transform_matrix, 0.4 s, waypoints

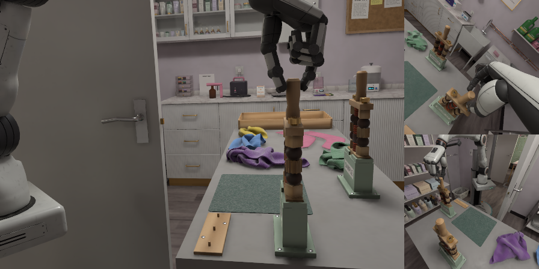R 532 -503 1142, -1 0 -100, 77 -64 -1, 14, tips 12 42 176, 30 91 178, 9 63 99, -14 59 88, -31 58 79. Base. Camera -71 -904 1187, 65 74 -20, 74 -67 -5
matrix: 0.641 0.768 -0.007 0.532 0.768 -0.641 0.000 -0.503 -0.004 -0.005 -1.000 1.142; gripper: 0.014; thumb: 0.012 0.042 0.176; index: 0.030 0.091 0.178; middle: 0.009 0.063 0.099; ring: -0.014 0.059 0.088; little: -0.031 0.058 0.079
base: 0.000 0.000 0.000

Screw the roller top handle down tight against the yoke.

matrix: 0.641 0.767 -0.005 0.532 0.767 -0.641 0.000 -0.503 -0.003 -0.004 -1.000 1.142; gripper: 0.000; thumb: 0.007 0.059 0.175; index: 0.036 0.075 0.176; middle: 0.009 0.063 0.098; little: -0.031 0.058 0.078
